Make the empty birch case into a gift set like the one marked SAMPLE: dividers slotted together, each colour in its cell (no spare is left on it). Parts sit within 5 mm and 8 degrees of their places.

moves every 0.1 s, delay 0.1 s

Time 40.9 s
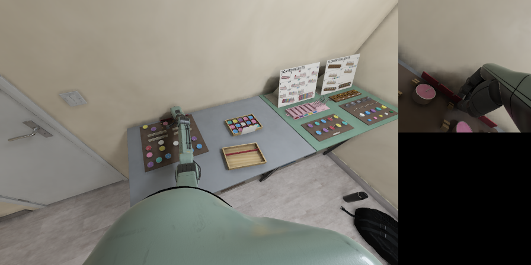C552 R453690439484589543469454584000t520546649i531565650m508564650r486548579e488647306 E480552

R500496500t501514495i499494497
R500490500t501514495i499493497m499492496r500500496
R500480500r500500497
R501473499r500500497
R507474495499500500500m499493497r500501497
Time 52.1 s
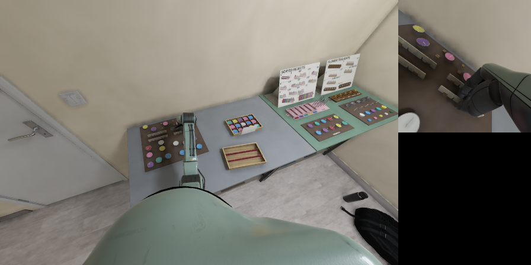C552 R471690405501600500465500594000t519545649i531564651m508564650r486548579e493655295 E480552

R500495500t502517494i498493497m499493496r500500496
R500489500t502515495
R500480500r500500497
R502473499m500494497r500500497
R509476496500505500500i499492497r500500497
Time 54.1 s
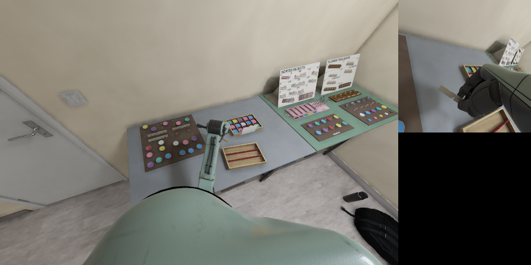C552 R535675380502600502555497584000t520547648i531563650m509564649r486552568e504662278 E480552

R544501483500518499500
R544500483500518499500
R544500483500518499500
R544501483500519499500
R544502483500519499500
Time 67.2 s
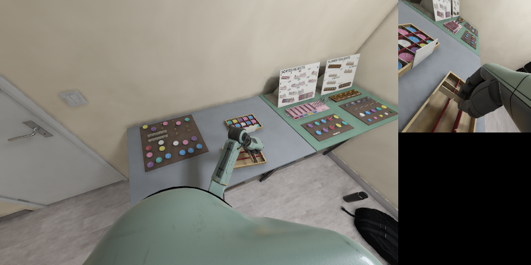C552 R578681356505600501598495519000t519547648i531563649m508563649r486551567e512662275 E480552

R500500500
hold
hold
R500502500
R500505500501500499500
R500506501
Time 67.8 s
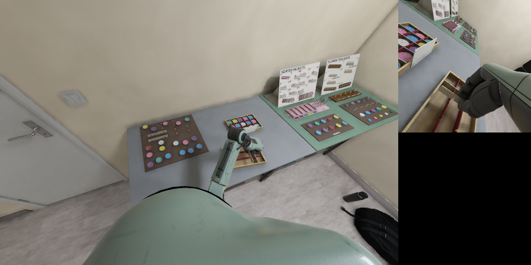C552 R578682356506600501598494518000t519547648i531563649m508563649r486551567e511662275 E480552

R499505501
R500505500
R500505500
R500505500
R500506500
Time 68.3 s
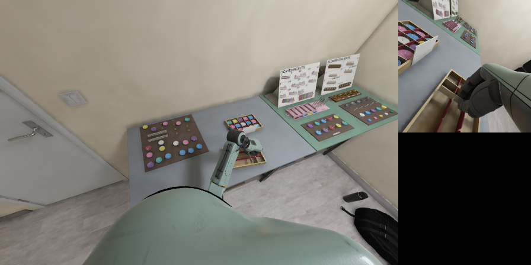C552 R578685356507600502598493518000t519547648i531563649m508563649r486551567e511663274 E480552

R500506500
R500506500
R500505500
R500505499
R500505499
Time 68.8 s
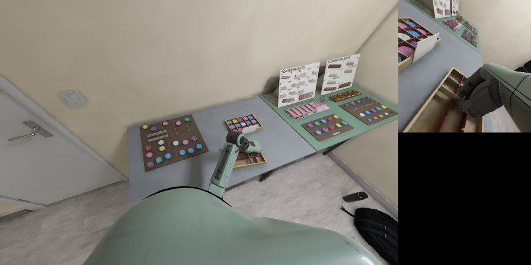C552 R578688356507600502598493518000t519547648i531563649m508563649r486551567e510663273 E480552

R499506500m500495498
R500506500
R500504500
hold
hold
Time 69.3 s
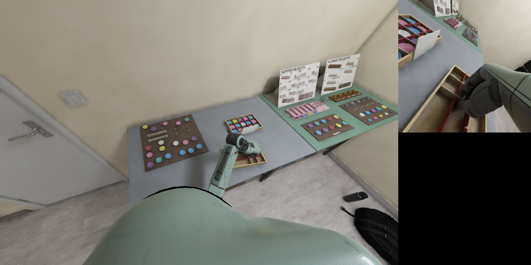C552 R578691356507600502598493518000t519547648i531563649m509564650r486551567e510664272 E480552

Rt501512496
Rt500506498i499497499m499497499
R500500500t500499500i500501500m500500501
Rm500501500
Ri500501500
Rt500499500i500501500m500501499
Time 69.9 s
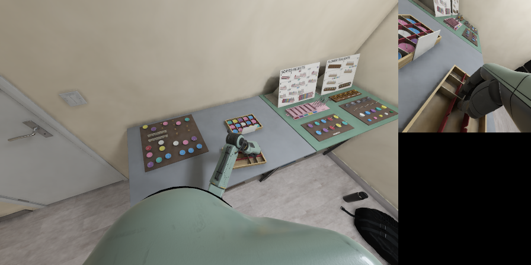C552 R578691356507600502598493518000t519545648i531564650m509564650r486551567e510664272 E480552

Ri500502500m500502500
Rt500494500i500506500m500506500r500499501
Rt500493500i500507500m500508500r500498506
Rt500495500i500506500r500497508
Rr500498509
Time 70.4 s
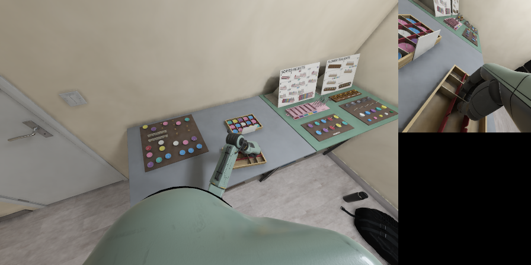C552 R578691356507600502598493518010t519541648i531570650m509570650r487550569e510664272 E480552

Rr500499506
Rr500500504
hold
R500499500
R500496500r500500501
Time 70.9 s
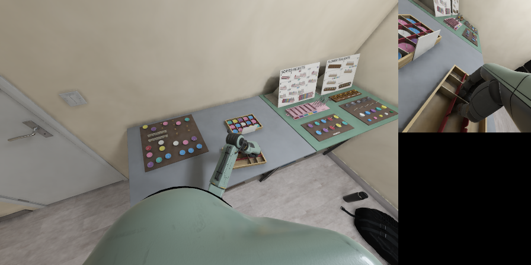C552 R578691356507600502598493518015t519539648i531573650m509574650r487548579e510664272 E480552

R500492500
R498484501500499500500
R496476501500497500500
R485475503500493500500
R471480506499489501500
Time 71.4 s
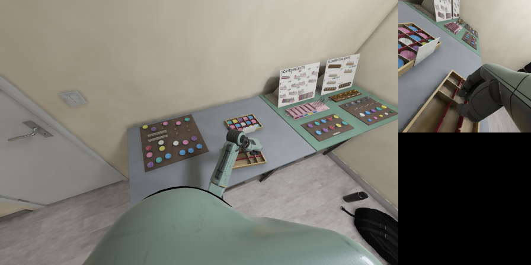C552 R577682356507600502597492521015t519539648i531573650m509574650r487548580e510663273 E480552

R459486509499486501500
R451491511499484500500
R447495512499483500500
R446498512499482501500
R447500511499482502500
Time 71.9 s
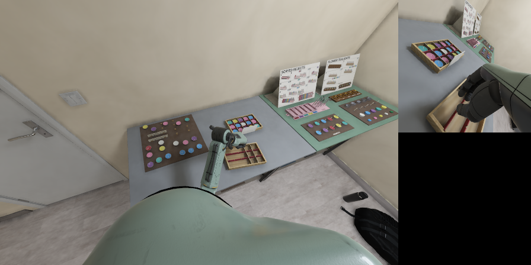C552 R552676362507600503587493548015t519539648i531573650m509574650r487548580e504664271 E480552

R447500512499482502500
R446501512499482502500
R447501512499483501500
R447500512500483501500
R446500512500482502500
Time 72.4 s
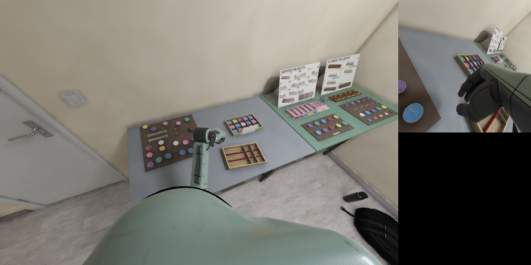C552 R522676369505600502566495575015t519539648i531573650m509574650r487548580e499665268 E480552

R446500512499482502500
R447500513499482501500
R447501513499482501500
R446501513499483502500
R446500512500483502500
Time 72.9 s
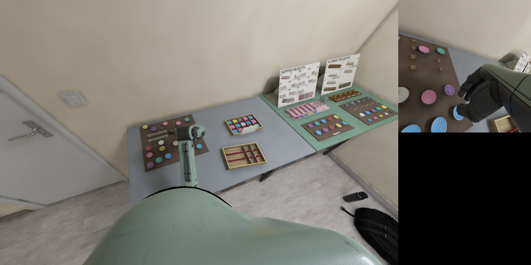C552 R492676375504600502537497593015t519539648i531573650m509574650r487548580e494665271 E480552

R447500512500482501500
R447500512499482501500
R446499513499482502500
R446500513500483502500
R447501513500483502500
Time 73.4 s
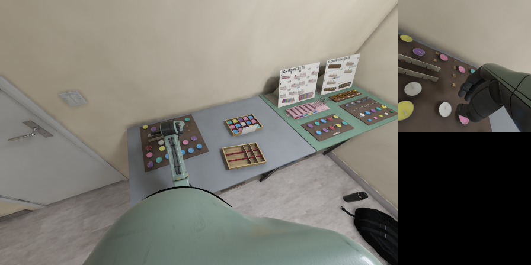C552 R463676382502600501505499600015t519539648i531573650m509574650r487548580e487662278 E480552

R447502513500482501500
R448503512499483501500
R453505511499485502500
R461508509500487502500
R473509506500490501500
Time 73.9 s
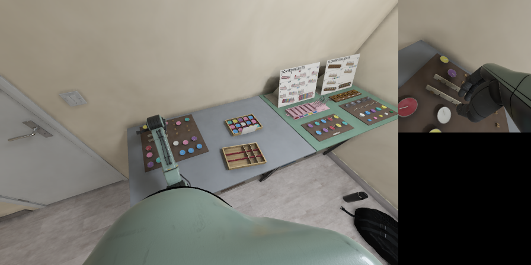C552 R435678388501600500474500596015t519539648i531573650m509574650r487548580e479657288 E480552

R485509504500494501500
R494507502501497501500
R499504501
R500501500500500501500
hold
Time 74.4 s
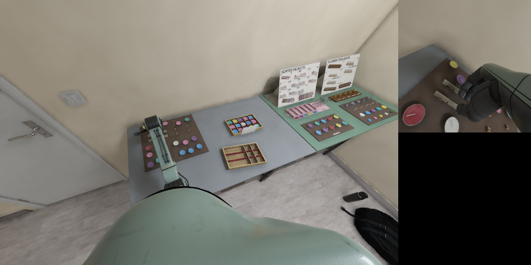C552 R429682389500600500466500594015t519539648i531573650m509574650r487548580e476656290 E480552

hold
R500503500
R500507500
R500512500
R500517499t500499500i500501500
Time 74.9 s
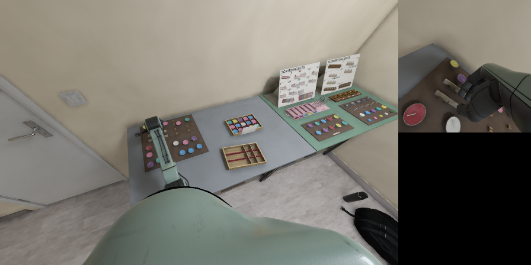C552 R429684389500600500466500594015t519539648i531573650m509574650r487548580e477656289 E480552

R500516499t500503500i500497500m500496500
R500511500t500504500i500496500m500495500
R500505500m500495500
Rt500503500i500496500m500495500
R500501500t500503500i500496500m500495500
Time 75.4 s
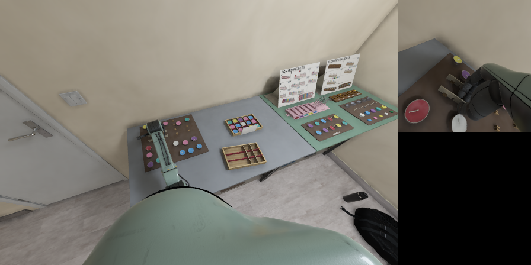C552 R429690389500600500466500594007t519542648i531569650m509569650r487548580e477657287 E480552

Rt500503500i500496500m500495500
Rt500503500i500495500m500495500
Rt500503500i500496500
Rt500502500i499500500m499498499
Rt501508497i499498498m499496497r500500498
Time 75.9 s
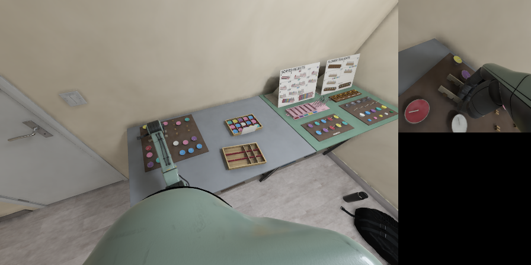C552 R429690389500600500466500594000t519545649i531564650m509563651r487548580e478657287 E480552

Rt502513495i498496497m499494496r500500496
Rt502514495i499494498m499493496
Rm499492496r500500496
Rt501512496r500500497
Rr500500497
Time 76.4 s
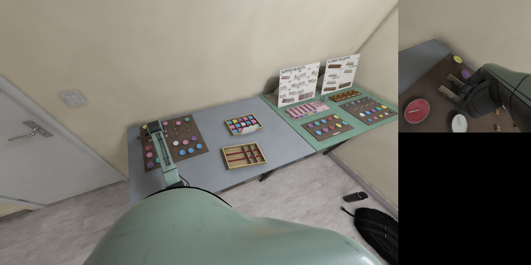C552 R429690389500600500466500594000t520547648i530563649m508563650r487548575e478657287 E480552

Rr500501497
hold
Rr500501497
R500496500
R500491500r500501497
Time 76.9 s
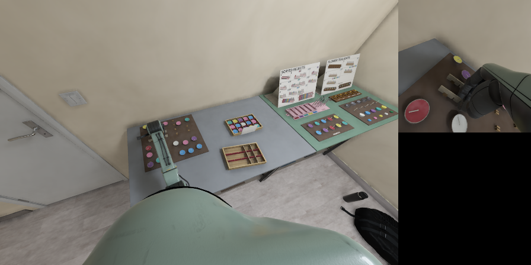C552 R429690389500600500466500594000t519547648i530563650m508563650r487549571e478657287 E480552

R500483500
R500475500
R506474499500502500500m500493497r500502499
R515479496500506500500
R528486493500511500500
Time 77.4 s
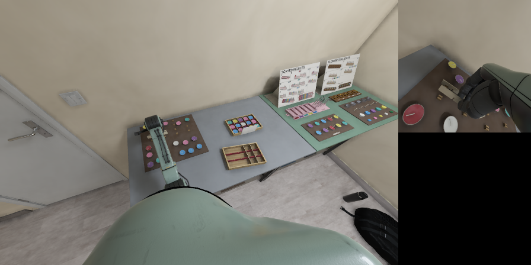C552 R431679389500600500468499595000t519547648i530563650m508563650r486551568e477656289 E480552

R540490490500515500500
R548494488500517499500
R551497487500518499500
R551499487500519499500
R552500487500519499500
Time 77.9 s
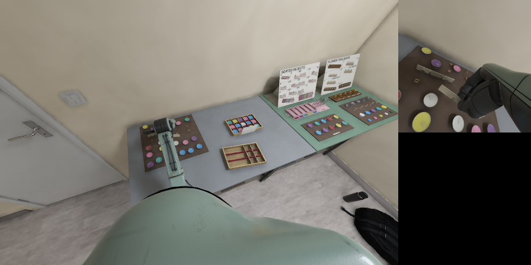C552 R455675383500600502498498600000t520547648i530563650m509562650r486552568e483660282 E480552

R552501487500518499500
R552501487500518498500
R552500487500518498500
R552500487500519499500
R552501488500519499500
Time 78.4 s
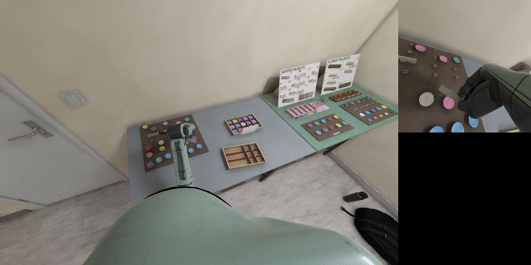C552 R483675375501600502532498595000t520547648i530563650m509562650r486552568e491664273 E480552

R552501487500518499500
R552500487500518498500
R552501487500519498500
R552501487500519499500
R552500487500518499500
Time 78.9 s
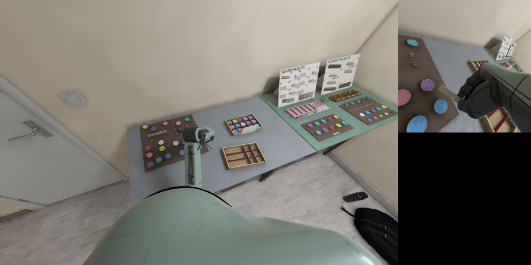C552 R512675368502600502563497577000t520547648i530563650m509562650r486552568e496665268 E480552

R552500488500518498500
R552501488500519498500
R553501487500519499500
R552501487501519499500
R551503488501518498500
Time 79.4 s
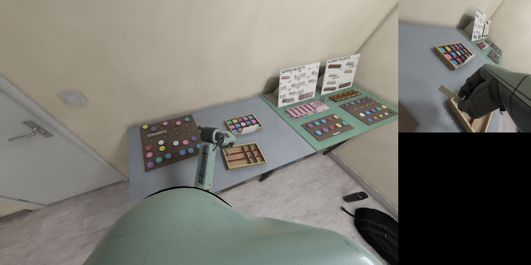C552 R541675361503600502586496551000t520547648i531563650m509562650r486552568e501665269 E480552

R551505488500518498500
R545507489500516499500
R536510492500514499500
R525512494500510498500
R513511497500507499500
